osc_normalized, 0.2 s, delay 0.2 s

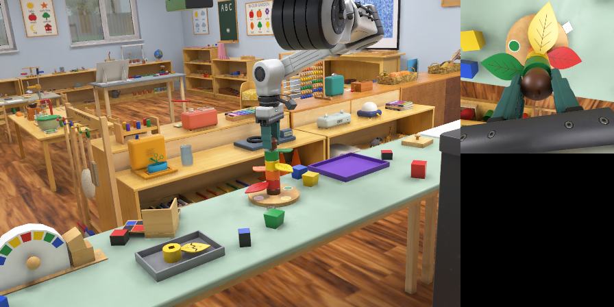R 823 -217 987, 0 0 -100, -45 89 0, 40. Base. Camera -352 521 1368, 86 -43 -28, -47 -88 -7

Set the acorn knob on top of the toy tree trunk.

[0.000, 0.000, 0.000, 0.001, -0.002, -0.006, -0.17, 0.000, 0.000, 0.000]
